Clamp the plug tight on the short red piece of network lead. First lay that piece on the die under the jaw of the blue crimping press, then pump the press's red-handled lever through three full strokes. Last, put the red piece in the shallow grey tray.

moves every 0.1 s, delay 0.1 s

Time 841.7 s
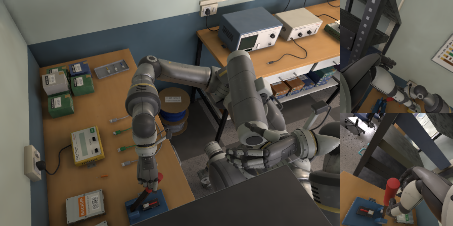C552 R489687324501599489513489401025t513513591i513565591m505536562r491534555l482533550e483656429 L542614322421530554558507581081t513510603i518411604m503411605r489410602l476412586e594652256

hold
R509505504498499501500t500502500i500498500
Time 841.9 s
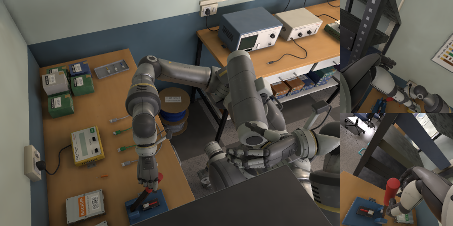C552 R490687324500599489513489401025t513513591i513565591m505536562r491534555l482533550e483656429 L542613322421530554558508581081t513510603i518411604m503411605r489410602l476412586e594652256

R520512508496498503500t501505500i501495500
R531521512495498506500
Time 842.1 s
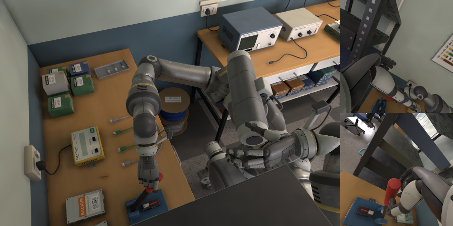C552 R492689325499599487514487402024t513514591i513564591m505536562r491534555l482533550e483657432 L542614322421530554558507581081t513510603i518411604m503411605r489410602l476412586e594652256

R537530514494498508500t501503500e501502517
R537536515494497508500i500498500e500507514
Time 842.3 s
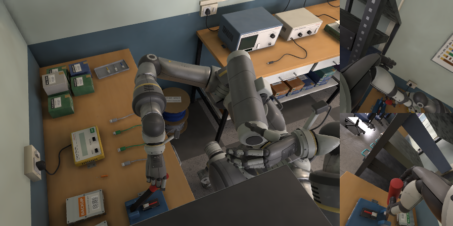C552 R499694328494598483516484403019t514517591i514561592m505536562r491534555l482533550e483657435 L542613322421530554558507581081t513510603i518411604m503411605r489410602l476412586e594652256

R535540514494496508500t500501500e498518509
R531545512494496508500t500500499i500497499m500500499e496530504
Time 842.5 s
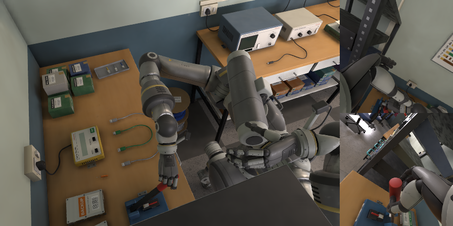C552 R507702331488597478520481404018t514518591i514560591m505536562r491534555l482533550e482661438 L542613322421530554558507581081t513510603i518411604m503411605r489410602l476412586e594652256

R526548510494496508500t500503499i501495498m500500498r500500498l500500498
R520550507494496509500t500501500i500501500m500500501r500500501l500500501
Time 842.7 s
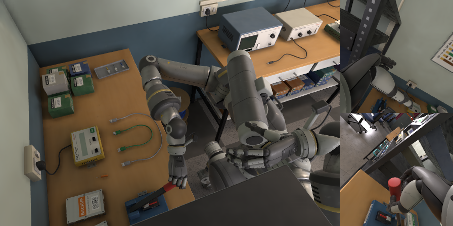C552 R513712333484595473524478405017t514518590i514558591m505537562r491534555l482533550e481670438 L542613322421530554558508581081t513510603i518411604m503411605r489410602l476412586e594652256

R516550505495495509500r500500501l500500501
R511546504496496508500l500500501
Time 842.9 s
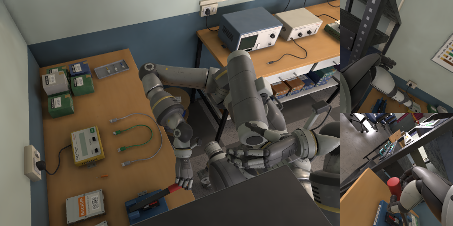C552 R517723335478592469528475407015t514520590i514558591m505536561r492534555l482533550e481682438 L542614322421530554558507581081t513510603i518411604m503411605r489410602l476412586e594652256

R506538502496497507500t500499500e505536503
R502527501498498505500e504523502
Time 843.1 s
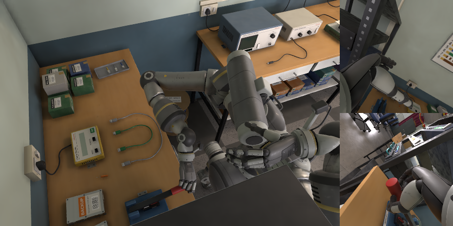C552 R519732336474590465532474409017t514519590i514560591m505536562r492534556l482533550e482690439 L542613322421530554558507581081t513510603i518411604m503411605r489410602l476412586e594652256

R500517500499498503500e503514501
R499509499
